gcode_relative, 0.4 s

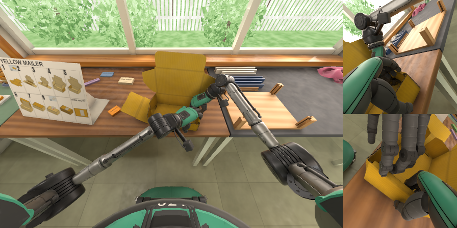R 512 -148 805, -2 -15 -99, 7 99 -15, 4, tips 15 40 122, 18 59 124, 4 58 124, -12 56 120, -27 58 109. L 418 -100 855, 24 -27 -93, -62 70 -36, 74, tips 15 -3 124, 21 -93 125, 3 -91 125, -13 -91 121, -28 -93 108. Base. Head 0 45. Camera 129 0 1300, 62 0 -79, -1 -100 0

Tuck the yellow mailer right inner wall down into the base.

T1 G91 G1 X0.0 Y0.0 Z0.0 A0.0 B0.0 C0.0 S0.0
T1 M100 (middle) 0.1 -1.1 -0.4
T2 G91 G1 X-0.2 Y0.7 Z-6.3 A0.0 B0.0 C0.0 S71.6
T2 M100 (index) -0.3 2.8 0.0
